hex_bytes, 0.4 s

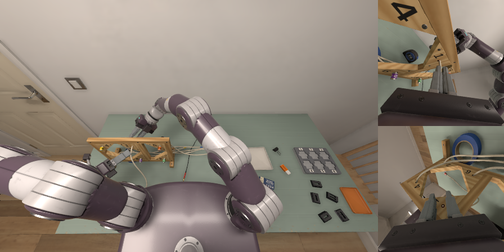R -277 598 360, -69 57 -45, 63 77 1, 26. L -288 593 270, 67 13 73, 43 -87 -25, 4. Base. Head 0 54. Camera 828, 0 81 59, 100 0 0

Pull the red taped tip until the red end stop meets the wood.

7D680683D800800800B9E8747CC87B800800800FFF800800800800800
